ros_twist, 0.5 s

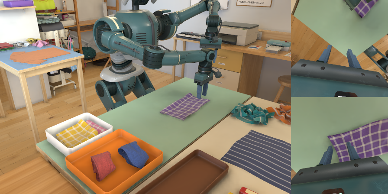R 445 53 35, 0 -4 -100, 2 -100 4, 45. L 377 214 169, -1 0 -100, -87 -49 1, 49. Base. Camera 1028 -982 565, -62 66 -42, 73 69 -1

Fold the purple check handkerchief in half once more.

right_twist: {linear: {x: -0.002, y: 0.007, z: -0.039}, angular: {x: 0.00, y: 0.00, z: 0.00}}
right_gripper: {position: 0.045}
left_twist: {linear: {x: 0.000, y: 0.000, z: 0.000}, angular: {x: 0.00, y: 0.00, z: 0.00}}
left_gripper: {position: 0.049}
cmd_vel: {linear: {x: 0.000, y: 0.000}, angular: {z: 0.000}}
